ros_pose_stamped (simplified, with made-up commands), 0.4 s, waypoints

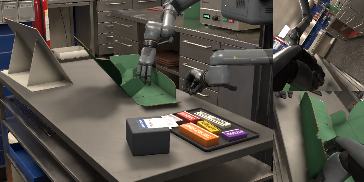R 498 -64 863, -6 -9 -99, 62 77 -11, 60, tips 18 10 124, 27 89 124, 6 84 125, -16 81 121. L 405 175 866, 26 -53 -81, 17 85 -50, 0, tips 16 -40 123, 24 -51 125, 6 -51 124, -13 -51 121. Base. Camera 1138 1726 1404, -29 -91 -30, -95 31 -1
right_pose: {position: {x: 0.4976, y: -0.0644, z: 0.8629}, orientation: {x: -0.332, y: -0.942, z: 0.052, w: 0.014}}
right_gripper: {position: 0.0599}
right_thumb: {thumb_x: 0.0177, thumb_y: 0.0102, thumb_z: 0.1237}
right_index: {index_x: 0.0275, index_y: 0.0894, index_z: 0.1243}
right_middle: {middle_x: 0.0056, middle_y: 0.0838, middle_z: 0.1246}
right_ring: {ring_x: -0.0156, ring_y: 0.0806, ring_z: 0.1209}
left_pose: {position: {x: 0.4050, y: 0.1752, z: 0.8656}, orientation: {x: 0.045, y: 0.950, z: -0.271, w: 0.151}}
left_gripper: {position: 0.0000}
left_thumb: {thumb_x: 0.0159, thumb_y: -0.0400, thumb_z: 0.1225}
left_index: {index_x: 0.0238, index_y: -0.0511, index_z: 0.1247}
left_middle: {middle_x: 0.0056, middle_y: -0.0510, middle_z: 0.1242}
left_ring: {ring_x: -0.0129, ring_y: -0.0513, ring_z: 0.1208}
base: {forward: 0.0000, left: 0.0000, turn_left: 0.000}

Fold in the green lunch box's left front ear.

right_pose: {position: {x: 0.4961, y: -0.0676, z: 0.8555}, orientation: {x: -0.331, y: -0.941, z: 0.066, w: 0.018}}
right_gripper: {position: 0.0583}
right_thumb: {thumb_x: 0.0172, thumb_y: 0.0104, thumb_z: 0.1237}
right_index: {index_x: 0.0275, index_y: 0.0863, index_z: 0.1246}
right_middle: {middle_x: 0.0056, middle_y: 0.0831, middle_z: 0.1247}
right_ring: {ring_x: -0.0159, ring_y: 0.0804, ring_z: 0.1209}
left_pose: {position: {x: 0.4261, y: 0.1799, z: 0.8648}, orientation: {x: 0.044, y: 0.950, z: -0.271, w: 0.150}}
left_thumb: {thumb_x: 0.0165, thumb_y: -0.0410, thumb_z: 0.1222}
left_index: {index_x: 0.0238, index_y: -0.0496, index_z: 0.1245}
left_middle: {middle_x: 0.0056, middle_y: -0.0499, middle_z: 0.1242}
left_ring: {ring_x: -0.0131, ring_y: -0.0518, ring_z: 0.1208}
base: {forward: 0.0001, left: 0.0000, turn_left: 0.000}
